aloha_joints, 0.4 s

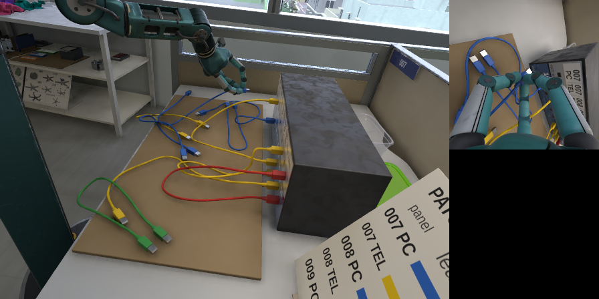R joints 8 -4 89 30 -55 54, 497 -53 108, 64 -35 -69, -10 -92 37, 8, tips 0 -15 151, 6 3 150, -13 7 152. Torso joints 812. Base. Camera -55 -687 442, 52 64 -57, 81 -59 7
[0.145, -0.076, 1.549, 0.516, -0.961, 0.950, 0.05, 0.000, -0.015, 0.151, 0.006, 0.003, 0.150, -0.013, 0.007, 0.152, 0.812, 0.000, 0.000, 0.000]

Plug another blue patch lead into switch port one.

[0.250, 0.057, 1.248, 0.501, -0.737, 1.005, 0.00, -0.001, -0.003, 0.146, 0.003, 0.001, 0.149, 0.000, -0.006, 0.142, 0.812, 0.000, 0.000, 0.000]
